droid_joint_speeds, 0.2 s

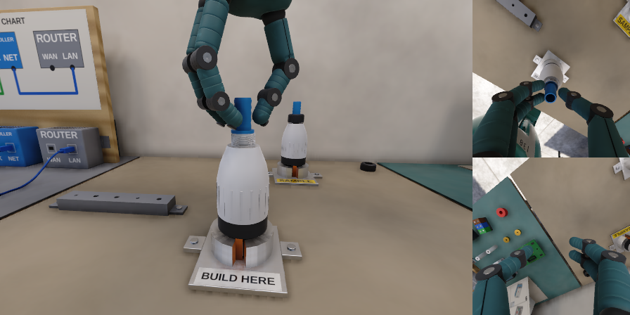R joints 103 86 -59 107 108 -103 -13, 449 -308 1060, 0 0 -100, 48 88 0, 56, tips 0 -37 145, 12 36 146, -12 36 146. L joints 113 44 -65 108 -77 98 32, 405 22 1011, -1 1 -100, 54 -84 -1, 20, tips 0 20 145, 12 -18 147, -12 -17 147. Torso joints 431. Base. Head 6 14. Camera 196 9 1016, 96 9 -25, 10 -100 0

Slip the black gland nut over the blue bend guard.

[0.00, 0.00, 0.00, 0.00, 0.00, 0.00, 0.00, 0.55, 0.000, 0.000, 0.000, 0.000, 0.000, 0.000, 0.000, 0.000, 0.000, 0.01, 0.00, 0.01, 0.00, 0.01, 0.01, 0.00, 0.79, 0.000, -0.007, -0.001, 0.000, 0.000, 0.000, 0.000, 0.000, 0.000, 0.000, 0.000, 0.000, 0.00, 0.00, 0.00]
